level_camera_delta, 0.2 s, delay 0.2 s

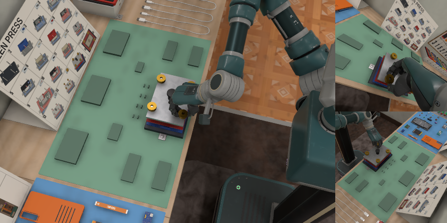R 68 967 542, 1 100 0, -91 1 40, 18, tips 8 30 123, 25 63 125, 5 62 124, -10 40 64, -21 39 57. Base. Camera 1051, 2 87 49, 100 -2 0

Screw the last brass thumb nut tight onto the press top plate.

R500499500501600500482t516533486i497484494m500485493r500500496l501500497 B500500500
